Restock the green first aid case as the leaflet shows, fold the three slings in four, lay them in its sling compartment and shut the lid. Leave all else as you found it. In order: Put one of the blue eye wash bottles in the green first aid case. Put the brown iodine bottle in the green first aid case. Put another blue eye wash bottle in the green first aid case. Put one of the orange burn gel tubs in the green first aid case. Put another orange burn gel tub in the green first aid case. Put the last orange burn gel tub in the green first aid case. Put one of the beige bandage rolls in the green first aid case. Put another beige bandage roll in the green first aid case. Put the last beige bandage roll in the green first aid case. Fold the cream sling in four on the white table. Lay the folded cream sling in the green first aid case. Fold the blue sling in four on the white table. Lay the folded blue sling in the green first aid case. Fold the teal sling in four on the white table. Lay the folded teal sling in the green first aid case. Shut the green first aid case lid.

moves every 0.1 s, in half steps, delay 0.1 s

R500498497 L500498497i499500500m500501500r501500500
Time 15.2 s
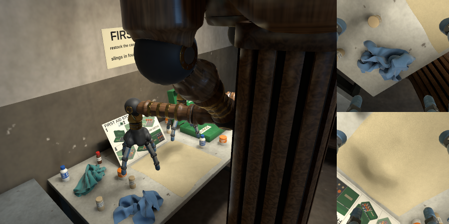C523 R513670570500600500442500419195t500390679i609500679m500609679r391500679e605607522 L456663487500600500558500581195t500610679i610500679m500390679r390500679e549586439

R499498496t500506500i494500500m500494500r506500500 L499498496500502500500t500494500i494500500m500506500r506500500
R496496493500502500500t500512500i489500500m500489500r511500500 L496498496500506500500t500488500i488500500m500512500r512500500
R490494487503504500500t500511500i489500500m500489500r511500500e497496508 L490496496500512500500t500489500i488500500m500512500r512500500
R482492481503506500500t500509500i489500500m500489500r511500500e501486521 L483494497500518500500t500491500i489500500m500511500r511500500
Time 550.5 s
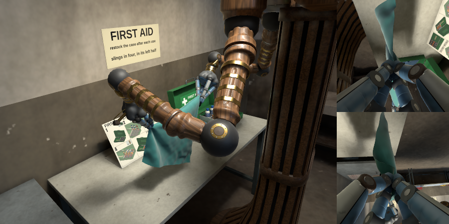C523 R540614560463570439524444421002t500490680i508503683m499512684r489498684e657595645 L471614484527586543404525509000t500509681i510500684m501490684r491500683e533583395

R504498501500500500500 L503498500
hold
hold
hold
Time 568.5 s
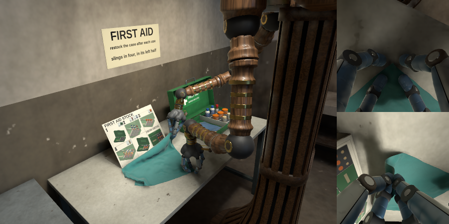C523 R498692599477593472515475404002t500491680i508503683m498512684r489498684e613598640 L526714532505600498543497410037t500529679i529500679m500472678r472500678e562619440

L497502500t500496500i495500500m500504500r503500501
L497502500t500496500i495500500m500504501r503499501
L497502500t500496500i495500500m500504501r503499501
Lt500496500i495500500m499504501r503499501
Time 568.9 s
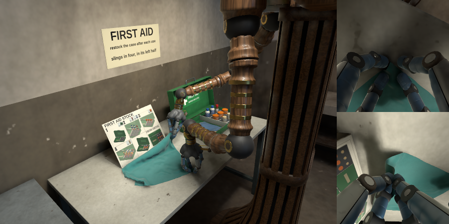C523 R498692599477593472515475404002t500491680i508503683m498512684r489498684e613598640 L525714532505600498543496410027t500524679i524500679m501477678r477501678e562619441

L499504499t500495500i495500500m499505500r504499500
L497504500t500495500i495500500m499505500r504499500
Lt500495500i495500500m499505500r504499500
L499502499t500495500i494500500m499504500r503499501
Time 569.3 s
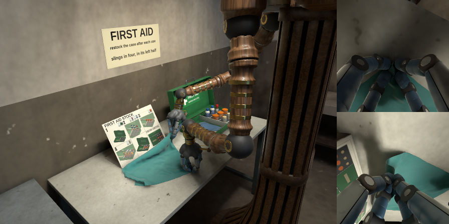C523 R498692599477593472515475404002t500491680i508503683m498512684r489498684e613598640 L524714533505600498543496410015t500518679i518500679m501483678r482501678e562619441

L497504500t500495500i494500499m499504500r504500500
L497504500t500494500i493500499m499505500r504500500
L496506499t500493499i497500498m500505500r500499500
L494506500t500498498m500506499
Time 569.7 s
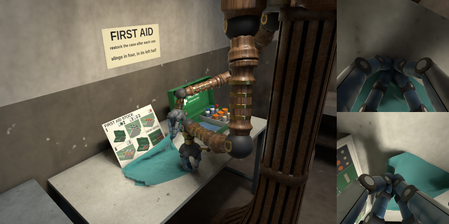C523 R499692599477593472515475404002t500491680i508503683m498512684r489498684e613598640 L524714533505600498543496410009t500515680i517500681m500487679r484501679e562619442

Lt500498498m499507499
L500504497t500493496i490500495m499506496r507499497
Lt500483491i478499487m499517488r519498489
L501504496t500476485i467500478m499528478r530498480
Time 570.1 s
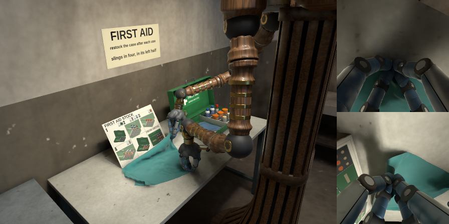C523 R498692599477593472515475404002t500491680i508503683m498512684r489498684e613598640 L523714533505600498543496410003t500514680i516501680m501491679r484502679e562619442

Lt500475484i466501476m498532476r532498478
hold
Lm497531477
Lr529497479
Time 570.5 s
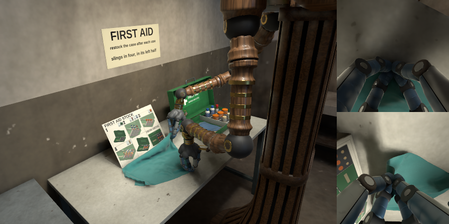C523 R498692599477593472515475404002t500491680i508503683m498512684r489498684e613598640 L523714533505600498543496410000t500510678i514499679m503491678r488503677e562619442

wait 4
R501496499 L501496499
R501492499 L501486499
R501486499 L499472499
R503480500 L496458499
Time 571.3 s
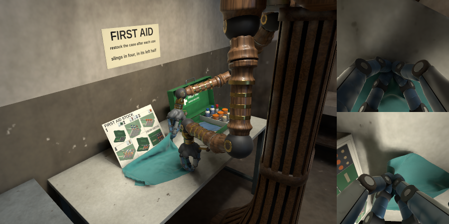C523 R498691599477593472515475404002t500491680i508503683m498512684r489498684e613598640 L523713533505600498543496410000t500510679i514499679m502491678r488503677e562619442

R503476500 L496448499
R501474499 L493442499
R501472499 L487442496501504501500
R501470499500500497500 L480446491503510503500
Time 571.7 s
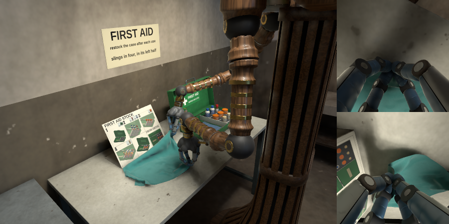C523 R498686599477593473515476404002t500491680i508503683m498512684r489498684e614597642 L521702533505600499543497410000t500510679i514499679m502491678r488503677e563619440

R501470496501502496500 L473450487504516504500e489494483
R501470496503502494500 L468454484507520504500
R503468497503500494500 L463456483507522504500
R503468497503500494500 L462456481507522504500
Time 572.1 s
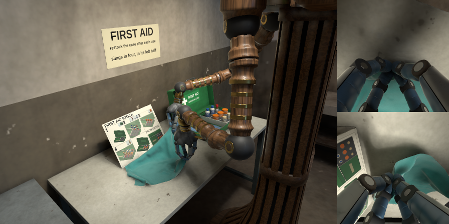C523 R499680599479594474513476404002t500491680i508503683m498512684r489498684e613595644 L515690530502600502533501406000t500510679i514499679m502491678r488503677e561617436

R504470496 L463454483508522506500
R504470496503500497500 L463454483508522506500
R504468499503500494500 L463456483508522506500
R503468497503500494500 L462456484508522506500
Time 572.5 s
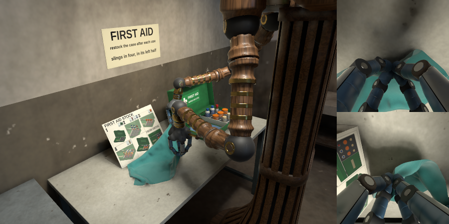C523 R499673599482595476512478403002t500491680i508503683m498512684r489498684e611593646 L507680526499600508516508402000t500510679i514498679m502491678r488503677e560615431

R503470497503502494500 L462456484508522506500e482492484
R503470497503502494500 L462456481506522506500e480490483
R503468497501500496500 L462454481507522507500
R504468499501500496500 L463454483508522506500
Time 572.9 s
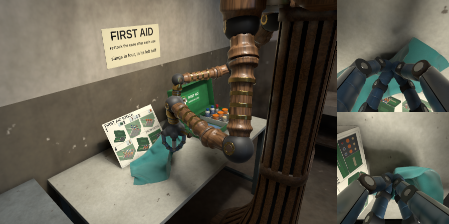C523 R500666598486597478511480403002t500491680i508503683m498512684r489498684e608590648 L498671523497599514498514401000t500510679i514498679m502491678r488503677e557613426

R504468499503500494500 L463456486508522506500
R503468497 L462456487508522506500
R503466497501502501500 L460456494507522504500
R503462497500502506500e504490513 L459458501507520504500
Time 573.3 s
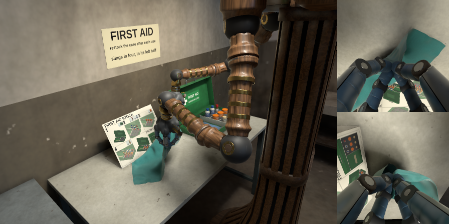C523 R500659598489597480510481402002t500491680i508503682m498512684r489498684e605587650 L489661520496598521480520404000t500510679i514498679m502491678r488503677e554611423

R501458499500500508500 L459458504507520504500
R503458500500500508500 L458458505507520504500e463502517
R503458497500502508500 L458458508507520504500
R501458499499502510500 L458458508507522504500
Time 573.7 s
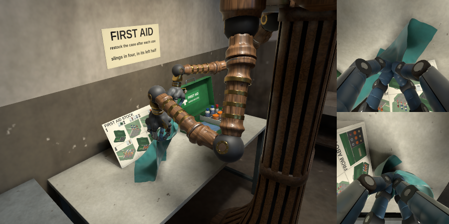C523 R500651598484597480510482402002t500491680i508503682m498512684r489498684e607585652 L479651520497596527464524410000t500510679i513498679m502491678r488503677e547611426

R501458499499500510500 L458458505507522504500
R503458497500500508500 L458458508508520506500
R503458497500500508500 L458460508510520504500
R501458499499502510500 L456458507508520503500
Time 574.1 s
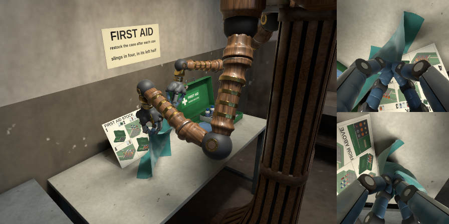C523 R499641597477595480511482402002t500491680i508503682m498512684r489498684e611585654 L469642522500595532449528418000t500509679i513498679m502490678r488503677e538611429

R501460499499502510500 L456458507507520504500
R501460496500500508500 L459458507508520506500e429458477
R503458497500500508500 L459458507508520506500m498532476e425444464
R501458499499502510500 L456456507508520506500e431448478
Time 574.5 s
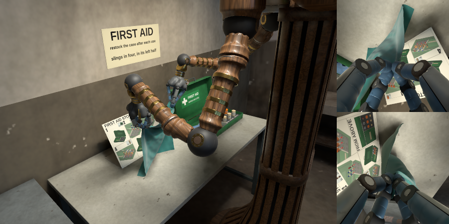C523 R499632597470593480511482402002t500491680i508503682m498512684r489498684e613584655 L459633524503593537436530429000t500509679i513498679m502490678r488503677e524604427

R500458500499502510500 L458458508508520503500e441460494
R500458500500500508500 L460458511508520503500e445466501
R499456501501502507500 L462456515508520506500e446466505
R494456503501502507500 L463456517507520507500e448464507
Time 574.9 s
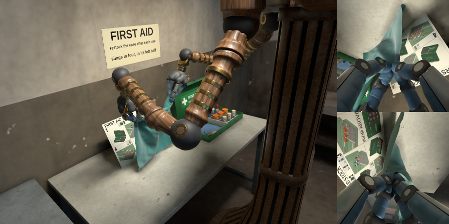C523 R498623596463591479511482402002t500491680i508503682m498512684r489498684e615583657 L448624526507591541425532442000t500509679i513498679m502490678r488503677e509594424

R493456501503502509500 L463456517508520506500e449464511
R493456501504502507500 L463456517507518504500e450464512
R496460501503502506500 L467460515507516504500e455466514
R497468503501502507500 L473464515506514506500e462472512
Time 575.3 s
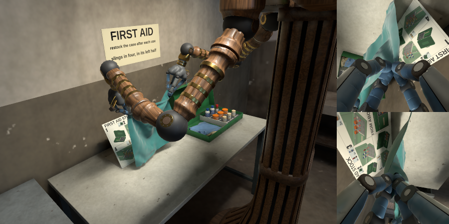C523 R496613597458589482510485402002t500491680i507503682m498512684r489498684e613580658 L439614530511589544416532456000t500509679i513498679m502490678r488503677e498586425

R499476504 L483474511504510504500
R501484501 L493484507503506503500
R503492500 L499492501
R503496500501502501500 L501496499
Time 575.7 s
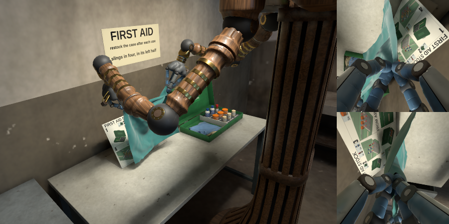C523 R494608597455588483510486401002t500491680i507503682m498512684r489498684e611579659 L434609532512588546412531465000t500509679i513498679m502490678r488503677e492581427

hold
hold
R504500501
hold
